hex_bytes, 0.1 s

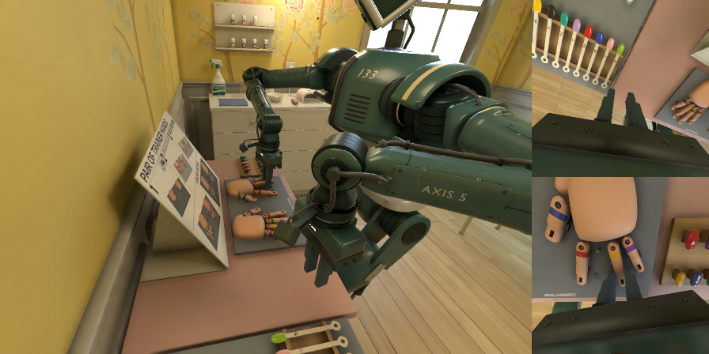R 24 458 766, -1 100 1, -42 -1 91, 15. L 100 345 284, 0 100 1, -43 -1 90, 21. Base. Camera 488, 2 50 87, 100 -4 0

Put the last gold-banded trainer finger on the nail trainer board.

8048038007F57F8800FFF800800800800800800CF4800800800
